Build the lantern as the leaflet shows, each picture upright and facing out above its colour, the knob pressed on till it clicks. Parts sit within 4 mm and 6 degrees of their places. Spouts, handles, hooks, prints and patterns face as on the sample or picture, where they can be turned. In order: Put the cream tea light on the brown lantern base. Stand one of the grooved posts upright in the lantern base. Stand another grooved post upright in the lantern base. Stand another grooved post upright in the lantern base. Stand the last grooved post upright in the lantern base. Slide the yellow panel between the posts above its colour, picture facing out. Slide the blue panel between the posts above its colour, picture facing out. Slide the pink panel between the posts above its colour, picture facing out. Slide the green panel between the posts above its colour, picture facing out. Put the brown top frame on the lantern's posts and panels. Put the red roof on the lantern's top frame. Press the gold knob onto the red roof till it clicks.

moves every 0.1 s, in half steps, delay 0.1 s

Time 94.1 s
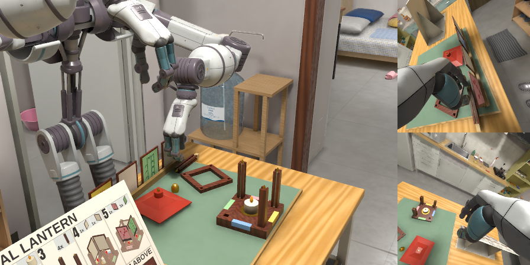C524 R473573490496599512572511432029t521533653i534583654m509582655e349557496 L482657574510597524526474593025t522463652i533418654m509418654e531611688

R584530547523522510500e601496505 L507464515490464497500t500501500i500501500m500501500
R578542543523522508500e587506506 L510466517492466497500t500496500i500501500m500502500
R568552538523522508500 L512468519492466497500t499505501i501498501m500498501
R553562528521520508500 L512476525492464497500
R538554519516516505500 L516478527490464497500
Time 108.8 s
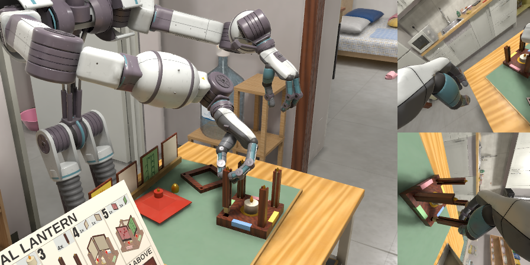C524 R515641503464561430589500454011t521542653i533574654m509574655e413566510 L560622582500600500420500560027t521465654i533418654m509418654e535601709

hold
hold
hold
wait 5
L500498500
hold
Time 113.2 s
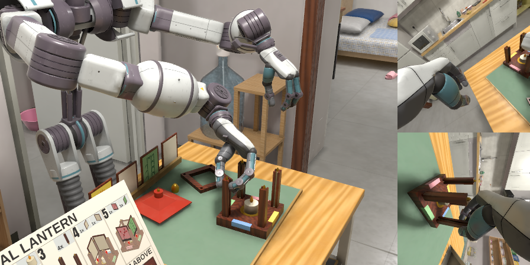C524 R515648503465560428590499456016t520539653i533576654m509576655e414569510 L560621582500600500420500560027t521465654i533418654m509418654e535601709

Rt501493500i500507500m500507499
Rt501496500i500504500m500504499
Rt501499500i500500501m500501500
hold
Ri500499500
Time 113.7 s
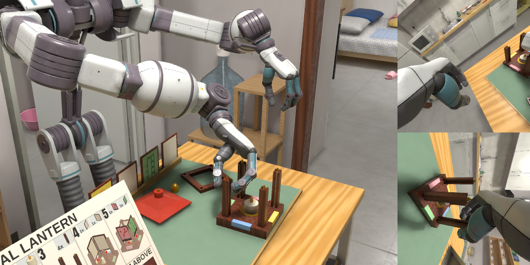C524 R515648503465560428590499456029t521533653i533582655m509583654e414569510 L560621582500600500420500560027t521465654i533418654m509418654e535601709

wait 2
R502494504
R503488508
R505476512
R505466516502500500500
R503454516506500499500e496472498
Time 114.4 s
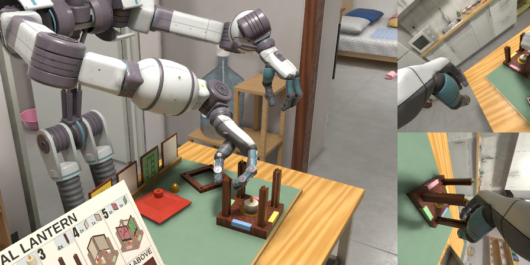C524 R515645504465560428590499456028t521534653i533582654m509582654e414568511 L560622582500600500420500560027t521465654i533418654m509418654e535601709

R497450512512500499500t500501500i500499500m500499500e483468493
R487450507520500498500t500505500i500496500m500496500e464474483
R474458500528502496500e448480474
R463466495534502495500i500496500m501496500
R455468492536502493500t501506498i500497499m500497499
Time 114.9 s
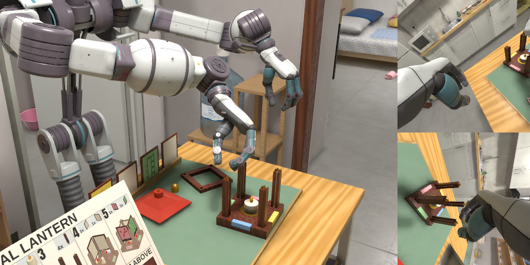C524 R513633508466570437590504456022t521537653i533579654m509579654e407561507 L560622582500600500420500560027t521465654i533418654m509418654e535601709

R445476493535504491500t501500500i500499500m500499500
R437484493535506491500t500503500i500499500m500499500
R431490492535506491500t501508498i500496499m500496499
R427492492533508489500t500498500i500501500m500500501e393508475
R419498493533510487500t500497501m500501501e386510480
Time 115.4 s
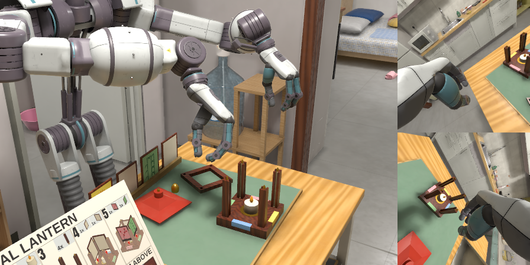C524 R498628508471589464589511456013t522542652i533575654m509576654e383562499 L560622582500600500420500560027t521465654i533418654m509418654e535601709

R413500494533510485500i500503501m500502501e376514485
R405506492529510483500e367520490
R401510493526512482500e359522498
R395516495523510482500e354522509
R393514495516510480500e355518521
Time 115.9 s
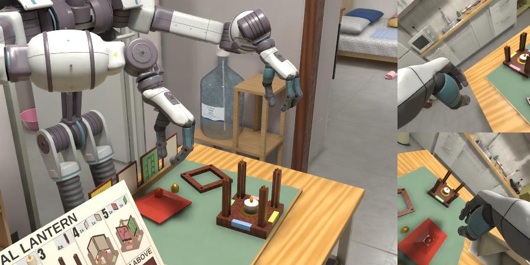C524 R475629507483598492587511451018t522539653i533577655m509577655e349566495 L560622582500600500420500560027t521465654i533418654m509418654e535601709

R393520497511508483500
R394526499507504485500
R398532501501500488500
R404536500497498488500
R418536501495496492500
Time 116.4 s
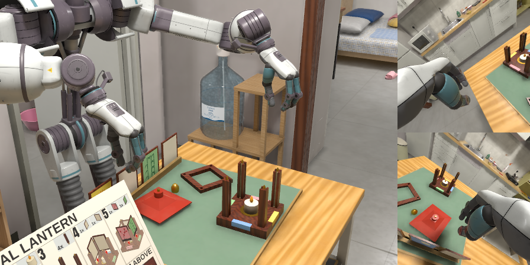C524 R447635507499600501585501447018t522539653i533577655m509577655e311571503 L559622582500600500420500560027t521465654i533418654m509418654e535601709

R434534500495494494500
R458528500498494496500
R476520500498496498500
R490510499
hold
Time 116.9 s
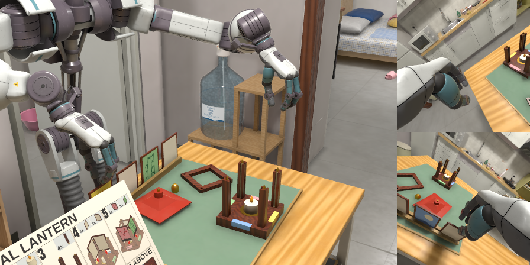C524 R432643508505600497587494451018t522539653i533577655m509577655e293571513 L559621582500600500420500560027t521465654i533418654m509418654e535601709

R500500500
hold
hold
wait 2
R500508500
R500516500
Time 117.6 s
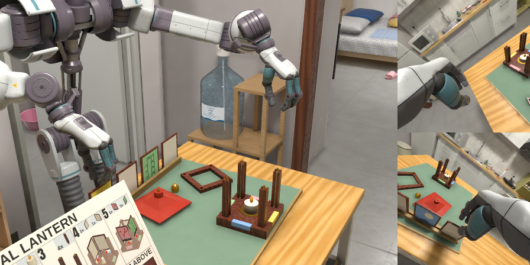C524 R431643507505600497587494451018t522539653i533577655m509577655e292571513 L560622582500600500420500560027t521465654i533418654m509418654e535601709

R500526500
R500532500
R500532500
R502526500
R500518500
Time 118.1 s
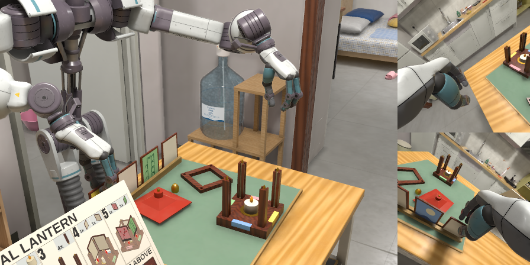C524 R431651507505600497587495451018t522539653i533577655m509577655e293572512 L560622582500600500420500560027t521465654i533418654m509418654e535601709

R500510500
hold
hold
Rt500503500i500499500m500498500
Rt500506500i500495500m500495500
Rm500495500
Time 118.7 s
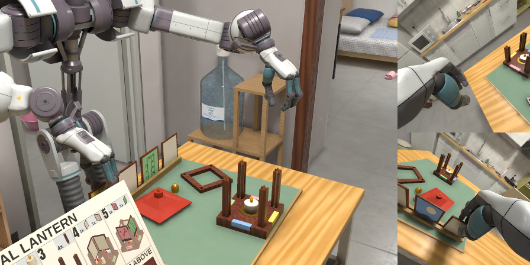C524 R432653507505600497587494451016t522540653i533577655m509576655e294573512 L560622582500600500420500560027t521465654i533418654m509418654e535601709

Rt500505500i500495500m500495500
Rt500505500i500495500m500494500
Ri500495500m500495500
Rt500505500i500495500m500494500
Rt500501500m500499500
